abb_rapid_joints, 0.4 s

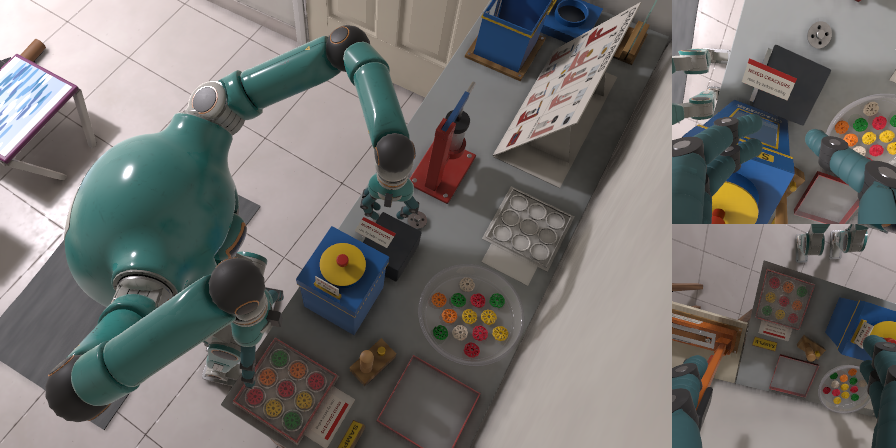R joints 23 142 40 88 -35 114 128, 336 -284 447, 0 0 -100, 0 100 0, 126, tips 0 -75 146, 12 74 147, -12 74 147. L joints 132 56 -80 93 -67 96 67, 495 85 242, 0 0 -100, 100 0 0, 36, tips 0 27 145, 12 -26 147, -12 -26 147. Torso joints 396. Base. Camera 536 -530 1440, -11 42 -90, 98 20 -2
T_ROB_R: MoveAbsJ [23.5,141.6,40.0,88.1,-34.7,114.0,127.8], vmax, fine, tool0;
T_ROB_R: g_MoveTo 126.1;
T_ROB_R: Set_thumb [0.0,-74.9,145.6];
T_ROB_R: Set_index [11.5,73.6,146.7];
T_ROB_R: Set_middle [-11.5,73.6,146.7];
T_ROB_L: MoveAbsJ [132.4,55.6,-79.5,93.0,-67.1,96.1,67.4], vmax, fine, tool0;
T_ROB_L: g_MoveTo 35.7;
T_ROB_L: Set_thumb [0.0,26.9,145.4];
T_ROB_L: Set_index [11.5,-26.1,146.7];
T_ROB_L: Set_middle [-11.5,-25.9,146.8];
Set_torso [395.9];
Set_base [0.0,0.0,0.0];

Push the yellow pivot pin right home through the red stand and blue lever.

T_ROB_R: MoveAbsJ [23.4,141.8,40.1,88.0,-34.6,113.9,127.8], vmax, fine, tool0;
T_ROB_L: MoveAbsJ [132.3,55.8,-79.5,93.0,-67.2,96.1,67.3], vmax, fine, tool0;
T_ROB_L: g_MoveTo 35.9;
T_ROB_L: Set_thumb [0.0,27.0,145.3];
T_ROB_L: Set_index [11.5,-25.9,146.6];
T_ROB_L: Set_middle [-11.5,-26.0,146.7];
Set_base [7.6,-37.1,2.9];
